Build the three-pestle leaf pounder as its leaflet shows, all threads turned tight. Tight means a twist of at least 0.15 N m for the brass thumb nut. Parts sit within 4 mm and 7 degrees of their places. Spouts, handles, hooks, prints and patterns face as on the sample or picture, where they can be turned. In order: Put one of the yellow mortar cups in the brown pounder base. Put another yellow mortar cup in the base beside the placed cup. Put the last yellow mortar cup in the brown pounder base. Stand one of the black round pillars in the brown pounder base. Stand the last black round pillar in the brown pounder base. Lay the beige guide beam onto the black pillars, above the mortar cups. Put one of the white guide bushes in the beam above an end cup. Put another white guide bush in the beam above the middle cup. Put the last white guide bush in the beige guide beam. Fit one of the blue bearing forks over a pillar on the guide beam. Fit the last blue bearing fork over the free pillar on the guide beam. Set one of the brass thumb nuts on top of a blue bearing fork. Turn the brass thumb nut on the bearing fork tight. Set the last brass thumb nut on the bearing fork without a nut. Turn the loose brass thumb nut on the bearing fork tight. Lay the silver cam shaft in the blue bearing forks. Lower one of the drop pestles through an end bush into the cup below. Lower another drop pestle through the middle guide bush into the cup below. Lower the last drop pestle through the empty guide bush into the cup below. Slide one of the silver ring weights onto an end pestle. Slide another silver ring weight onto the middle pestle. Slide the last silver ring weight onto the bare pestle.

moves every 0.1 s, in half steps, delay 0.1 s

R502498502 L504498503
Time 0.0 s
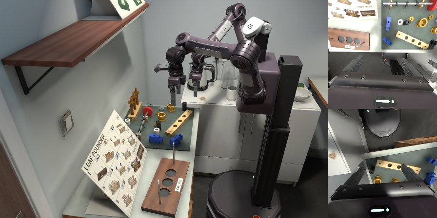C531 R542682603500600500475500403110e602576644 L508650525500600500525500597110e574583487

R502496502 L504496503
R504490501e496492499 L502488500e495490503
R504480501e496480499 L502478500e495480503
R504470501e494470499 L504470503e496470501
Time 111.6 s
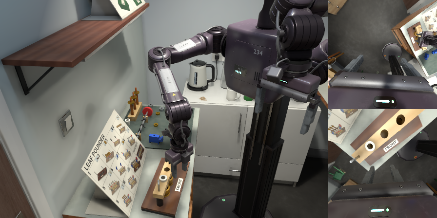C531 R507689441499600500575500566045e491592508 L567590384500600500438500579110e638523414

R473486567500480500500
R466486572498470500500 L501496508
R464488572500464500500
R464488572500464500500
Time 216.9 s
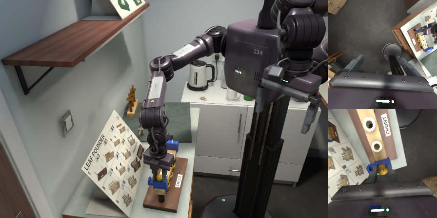C531 R487692436500600500586500448028e493602507 L567590385500600500438500579110e638523414

R501498504500576500500
R501498504500546500500
R501498504500522500500
hold
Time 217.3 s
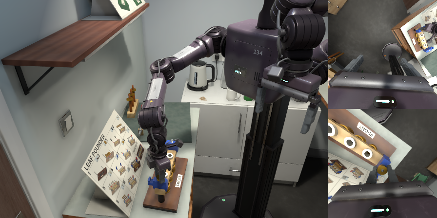C531 R487692436500600500542500409028e494605508 L567590385500600500438500579110e638523414

hold
R501498504500500500510
R501498504500500500508
hold
hold
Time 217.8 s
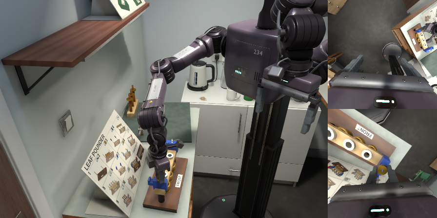C531 R487692436500600500540500408029e494606508 L567590385500600500438500579110e638523414

hold
hold
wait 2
R499498504500486500500
R499498504500466500500
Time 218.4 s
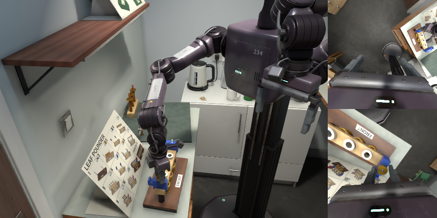C531 R487692436500600500540500408036e494606508 L567590385500600500438500579110e638523414

R502498502498434500500e497474490
R504498503498406500500e496462487
R499498504500396500500
R501500504500392500500
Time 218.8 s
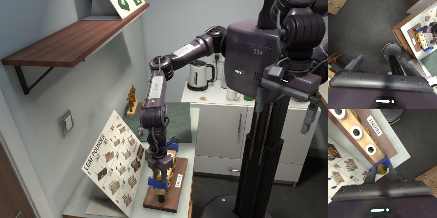C531 R487692436500600499577500436036e493601507 L567590385500600500438500578110e638523414

R501498504500392500500
R501498504500392500500e504472486
R501498504500392500500
R501498504500390500500
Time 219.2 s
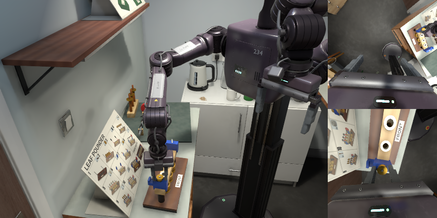C531 R487692436500600500599500513036e493595505 L567590385500600500438500579110e638523414

R502498502500390500500
R499498504500392500500
R499498504500392500500
R501498504498392500500
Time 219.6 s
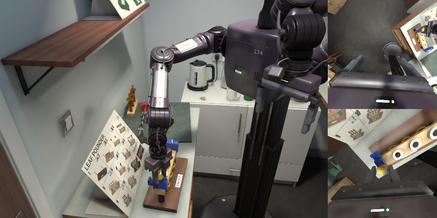C531 R487692436500600501557499582036e494590503 L567590385500600500438500579110e638523414

R502498502498392500500
R499498504500392500500
R501498504500392500500
R502498502500392500500e508490487
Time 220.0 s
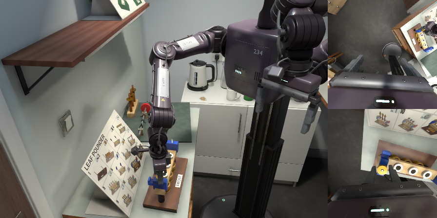C531 R487692436500600501478499597036e495585501 L567590385500600500438500579110e638523414

R499498504500390500500e503502494
R499498504500390500500e503506496
R499498504500392500500e503502494
R501500504500392500500e503502494
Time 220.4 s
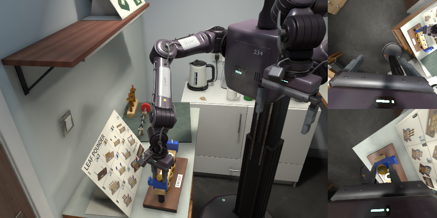C531 R487692436499600501413499549036e495583500 L567590385500600500438500579110e638523414

R502500502498392500500e502504498
R502498502500392498500e499504496
R501498504500392500500e503504496 Le490500499
R501498504500396500500e501504496
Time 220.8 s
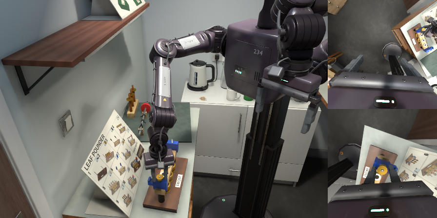C531 R487692436500600500405500469036e495583500 L567590385500600500438500579110e638523415

R499496504500422500500e501504496
R501500504500454500500
R501500504500478500500
hold
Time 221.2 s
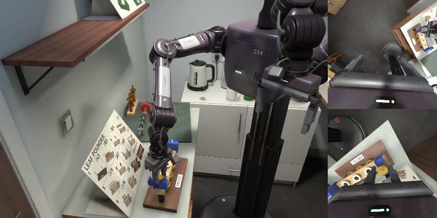C531 R487692436499600500438499422036e495583500 L567590385500600500438500579110e638523414

hold
hold
R500498502500502500486
hold
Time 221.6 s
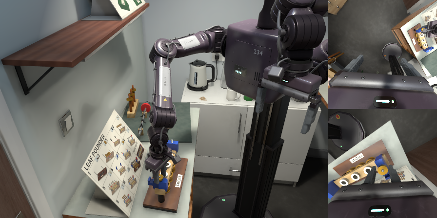C531 R487692436499600500441500420036e495582500 L567590385500600500438500579110e638523414

R501498504
hold
hold
hold
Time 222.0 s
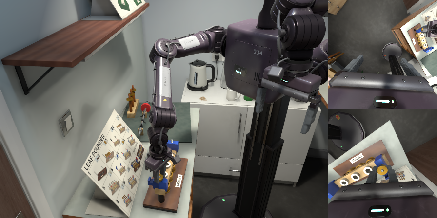C531 R487692436499600500440500420028e496582500 L567590385500600500438500579110e638523414

hold
hold
R501498504498524500500
R501498504498552500500
R501498504500578500500
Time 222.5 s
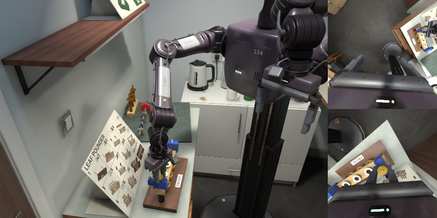C531 R487692436499600500430500428028e495583500 L567590385500600500438500579110e638523414

R501498504500598500500
R501498504498606500500
R501498504500608500500
R501498504500608500500
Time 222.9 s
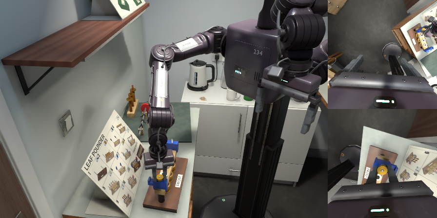C531 R487692436500600500400500494028e494589503 L567590385500600500438500579110e638523414

R501498504500610500500
R501498504500610500500
R501498504500608502500
R501498504500608500500
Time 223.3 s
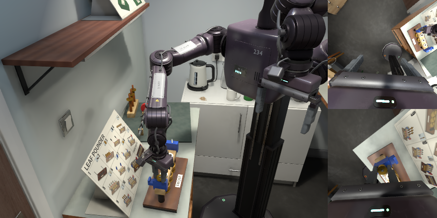C531 R487692436500600500428500570028e493595505 L567590385500600500438500579110e638523414

R501498504500608500500
R501498504502608500500
R501498504500608500500
R501498504500608500500e505510495
